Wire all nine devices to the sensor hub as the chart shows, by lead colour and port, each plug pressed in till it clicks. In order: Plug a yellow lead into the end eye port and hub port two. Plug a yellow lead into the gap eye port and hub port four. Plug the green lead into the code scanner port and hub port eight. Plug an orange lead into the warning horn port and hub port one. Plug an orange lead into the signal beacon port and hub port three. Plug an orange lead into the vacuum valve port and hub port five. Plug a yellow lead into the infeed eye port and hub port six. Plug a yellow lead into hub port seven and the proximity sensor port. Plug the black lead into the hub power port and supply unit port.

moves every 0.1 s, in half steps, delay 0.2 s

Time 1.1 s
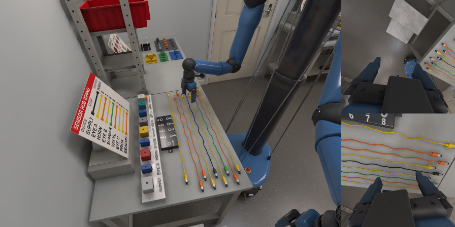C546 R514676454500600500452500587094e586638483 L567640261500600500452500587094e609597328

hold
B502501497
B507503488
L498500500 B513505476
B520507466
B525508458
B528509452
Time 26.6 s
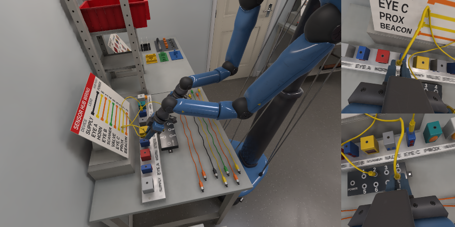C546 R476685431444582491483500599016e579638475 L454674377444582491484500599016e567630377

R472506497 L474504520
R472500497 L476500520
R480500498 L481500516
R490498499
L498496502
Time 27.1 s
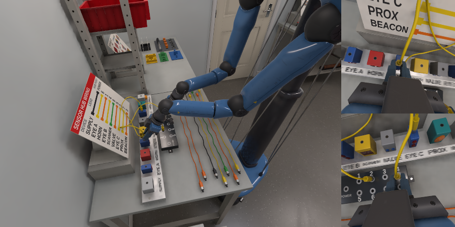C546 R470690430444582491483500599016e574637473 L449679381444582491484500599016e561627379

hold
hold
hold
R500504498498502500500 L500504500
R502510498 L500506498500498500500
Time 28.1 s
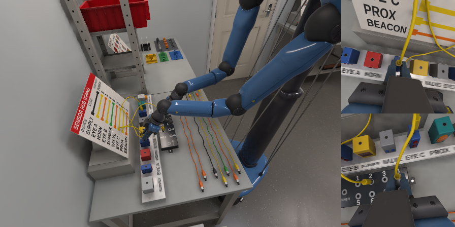C546 R469692430443582490484501599016e573637472 L447681382444582490483500599016e560626379

R500524500 L500526500
R500526500 L500528500502500498500
R500530500 L500532500
hold
hold
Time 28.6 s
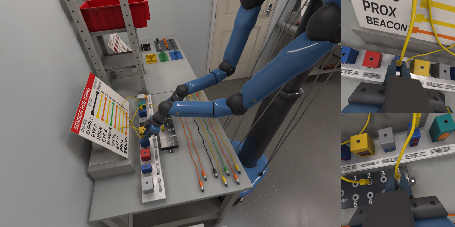C546 R469694430441580490484500599016e573637472 L448683382442581490483500599016e560626379

R500512500 L500512500
R500502500 L500504500
R500500500 L502502500
hold
hold
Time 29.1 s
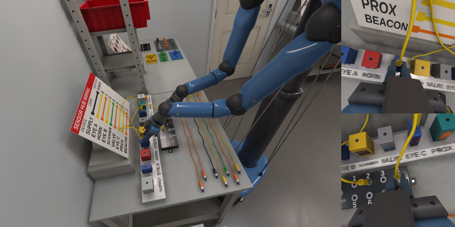C546 R469695430443581490484500599016e573637472 L447684382443582490483500599016e560626379

R502500500500500500512 L502502500500500498512
hold
hold
hold
hold
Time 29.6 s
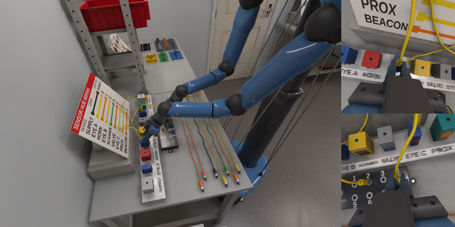C546 R469695430443582490484501599016e573637472 L447684382443582490483500599016e560626379

hold
R500498500 L500496500
R502490500 L502490502
R504478502 L506480501
R510462503 L510464501
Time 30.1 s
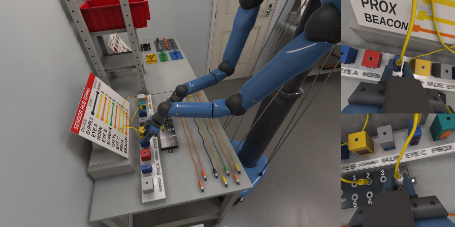C546 R469695430443582490484501599028e573637472 L448684382444582490483500599028e560626379

R514446503 L512448503
R516430503502498500500 L516436503498502500500
R516416503506496499500 L518432502496506498500
R517418507514488499500 L518440500488512495500
R515426511524480498500 L520450496479520492500
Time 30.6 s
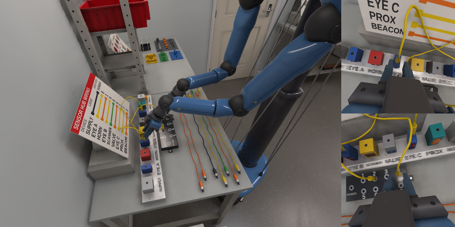C546 R472682430443582490483500599028e576638473 L451672383444582490484500599028e563628379

R518434518528478497500 L527460491475522488500
R522442526528478497500 L537466485473522488500
R530452537530478497500 L550472479473522488500
R536462547532480495500 L564478474473520486500
R541470558532482493500 L579482469472518484500
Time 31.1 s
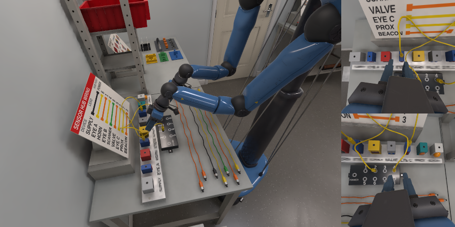C546 R477663434445584498467481592028e576638473 L458659381448584484502520598028e566629380

R546478568531482491500 L589488464472516482500
R551488572531484491500 L595494461474516482500
R553494576531486489500 L599498461474516480500
R553500578531486487500 L603504461474514478500
R553506576531486487500 L603508461476514478500
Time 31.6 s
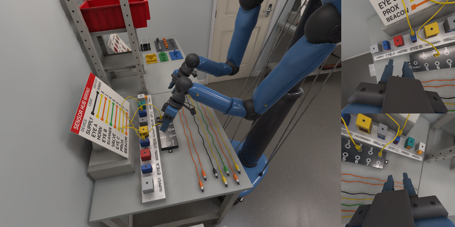C546 R489655451450585513449459576028e582639477 L480654372457585471524541588028e579635378

R553510574531486485500 L601510461478514476500
R553514574529486483500 L599514461478512474500
R550518570528488481500 L595518463478512474500
R548520564530488481500 L591522468478512474500
R546524560528486481500 L588524470479512472500
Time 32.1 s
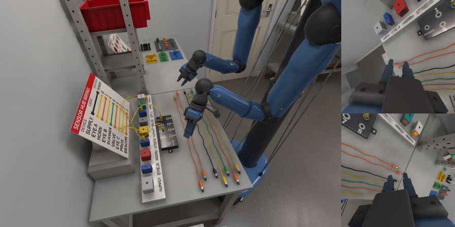C546 R504657471458585530434448554028e595639483 L508656362470585458545552572028e598639376

R543526556526488480500 L582526471479512472500
R541528553528488479500 L574528473481514472500
R536530547528488477500 L570530476481514470500
R532530543526488478500 L564532478481512470500
R530532541524488478500 L556534479483512471500
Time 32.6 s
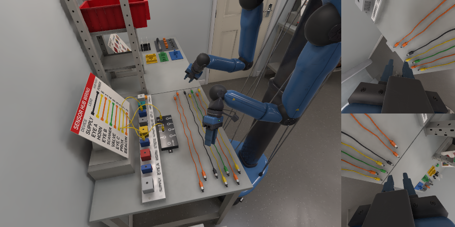C546 R516664488469582548419451531028e606637487 L532663353485582444567550555028e615639373

R526536538524486478500 L550536479485512469500
R521538534524486476500 L545538482485514469500
R517540531524486476500 L537540483485514471500
R512540527522486476500 L528542481485514471500
R510542523522486476500 L523544484487514469500
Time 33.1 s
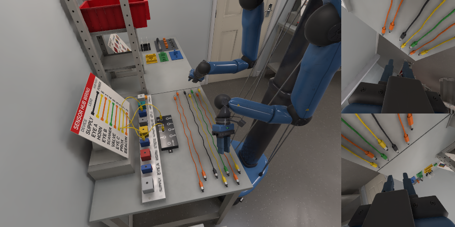C546 R524673499479574564407465509028e611636489 L547673348500574432586535538028e625637370

R506544520522486476500 L517544486487514469500
R503546514520486476500 L511546489489514471500
R501546512518486478500 L507544489490514473500
R499542508514488483500 L505540491492512479500
R498534504511492487500 L502536496495508484500
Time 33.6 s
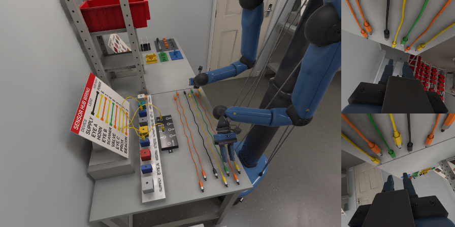C546 R526686505486563576401488491028e609637488 L553685343510563423597512522028e624637370

R502530502505496491500 L502530498497504492500
R500524502 L500524500
R500512500 L500514500500500500500
hold
hold
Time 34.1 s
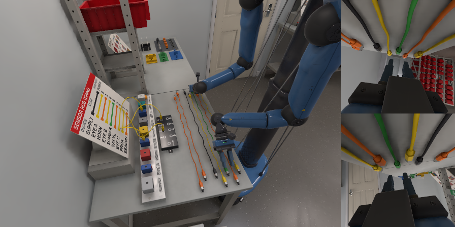C546 R526695507487558581401500484028e605638487 L554695342513557419599500516028e621638371

hold
R496512502 L498510496
R492522503502500500500 L495522492502498500500
R494526501 L495528494
R498528498 L498528498
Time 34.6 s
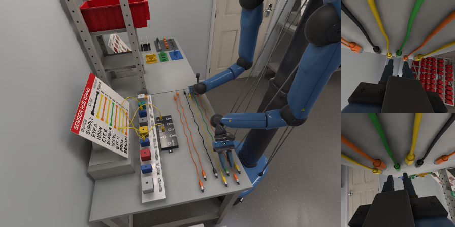C546 R526697507487558581401500484028e605638486 L553697341513558419599500516028e620638371

R500522500 L500520500
R500514500 L500512500
L500506500
hold
hold
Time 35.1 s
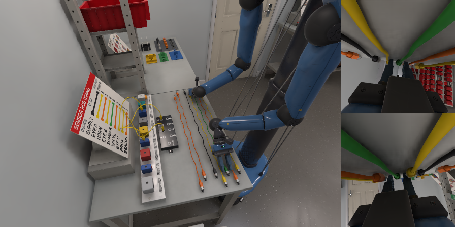C546 R525703507487557581401500484028e602638485 L553703341513558420599500516028e617638372

R500502500500500500472 L500500500500500500472
hold
hold
hold
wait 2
R500500500
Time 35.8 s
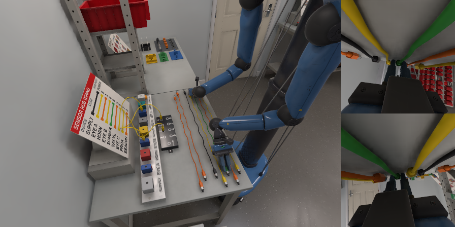C546 R525703507487557581401500484016e602638485 L553703341513558420599500516016e617638372

R500490500 L498490502
R498476498498500500500 L496476502
R496458496496502504500 L490458501501498506500
R491442495493504511500 L480442500503494512500
R481428492489508517500 L466428499506490518500
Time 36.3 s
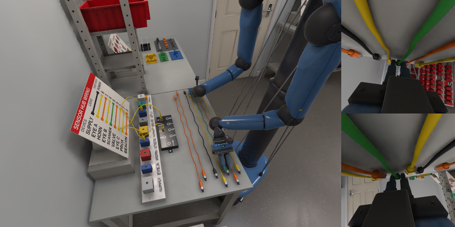C546 R525700507487558581401500484016e603638486 L552700341513558420599500516016e618638372

R473420490486512521500 L450418499508488525500
R467418489482514524500 L435418496509488529500
R461420489480512526500 L427420495509488529500
R457424488480512526500 L423426495509488529500
R457428486480512524500 L419428495511488529500
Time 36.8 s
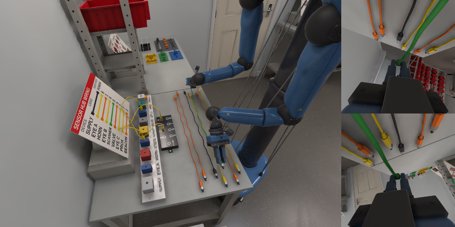C546 R519680504483565574402482494016e605638486 L541680341508566425595518526016e615639373

R455432486480512524500 L415432494513488531500
R452436484480512526500 L411436494513488531500
R452440484478512526500 L411440494513488531500
R452446482476512526500 L411444496513488533500
R452452482474512524500 L413452498515490533500
